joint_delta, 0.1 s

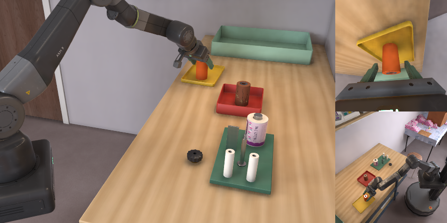R joints -30 60 53 7 24 -9, 790 360 848, 57 38 -73, -56 83 0, 75. Torso joints 362. Base. Camera 253 -861 1372, 26 83 -49, 95 -30 0

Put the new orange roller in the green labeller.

R499511487499500502500 B500500500
